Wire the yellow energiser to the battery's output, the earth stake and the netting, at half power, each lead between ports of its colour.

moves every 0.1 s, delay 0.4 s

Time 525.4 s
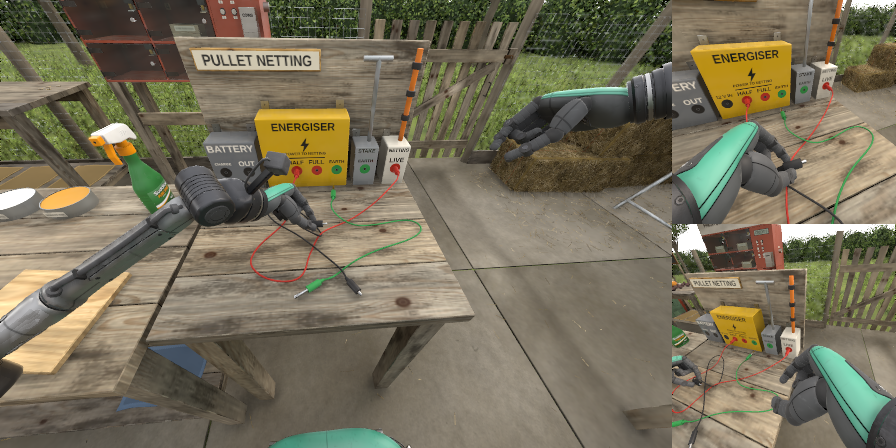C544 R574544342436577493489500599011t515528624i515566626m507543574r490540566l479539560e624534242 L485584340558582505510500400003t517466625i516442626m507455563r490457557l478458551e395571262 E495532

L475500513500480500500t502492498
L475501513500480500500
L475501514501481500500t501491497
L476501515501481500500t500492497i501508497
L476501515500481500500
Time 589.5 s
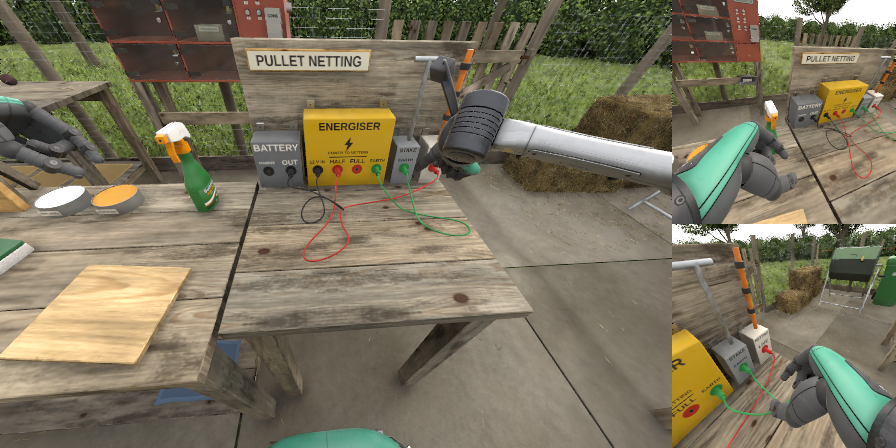C544 R553563360475579557592500540018t515524624i515571625m507543574r490540566l479539560e609529273 L406544328564577502503500400011t515472625i515434625m506457574r490460566l479461560e371548229 E495532

done
